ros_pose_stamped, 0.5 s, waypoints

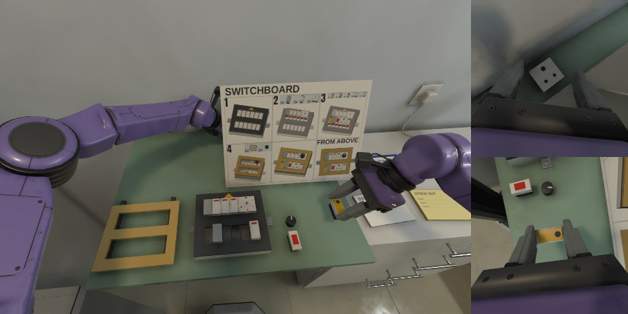R 351 -271 96, 1 50 -87, 100 0 1, 44. L 703 -20 58, 52 -46 -72, -66 -75 0, 79. Base. Camera 128 -5 553, 65 -4 -76, -6 -100 0
right_pose: {position: {x: 0.3514, y: -0.2713, z: 0.0958}, orientation: {x: -0.684, y: -0.682, z: -0.185, w: 0.181}}
right_gripper: {position: 0.0437}
left_pose: {position: {x: 0.7031, y: -0.0204, z: 0.0579}, orientation: {x: 0.867, y: -0.328, z: 0.350, w: 0.134}}
left_gripper: {position: 0.0786}
base: {forward: 0.0000, left: 0.0000, turn_left: 0.000}

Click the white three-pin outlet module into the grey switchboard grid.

right_pose: {position: {x: 0.3506, y: -0.2709, z: 0.0964}, orientation: {x: -0.684, y: -0.682, z: -0.185, w: 0.180}}
right_gripper: {position: 0.0338}
left_pose: {position: {x: 0.7020, y: -0.0201, z: 0.0248}, orientation: {x: 0.867, y: -0.328, z: 0.350, w: 0.135}}
base: {forward: -0.0001, left: 0.0000, turn_left: -0.001}
